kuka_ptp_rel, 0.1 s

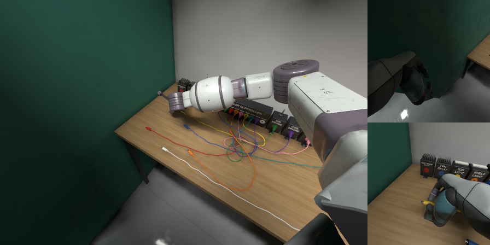R joints 97 48 -103 95 -150 68 -41, 827 -296 28, 37 21 -90, 49 -87 0, 0, tips 24 43 133, 27 71 136, 9 56 79. L joints 113 87 -66 124 88 -88 51, 539 419 440, -14 -17 -98, -97 -20 17, 6, tips 24 -40 133, 26 -77 135, 9 -54 93. Torso joints 489. Base. Head -27 47. Camera 181 -36 654, 61 -31 -73, -45 -89 0

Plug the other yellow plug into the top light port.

R: PTP_REL {A1 0.81, A2 0.07, A3 -0.50, A4 0.35, A5 0.56, A6 0.19, A7 0.00}
L: PTP_REL {A1 -0.08, A2 0.00, A3 -0.07, A4 -0.04, A5 -0.04, A6 0.08, A7 -0.03}
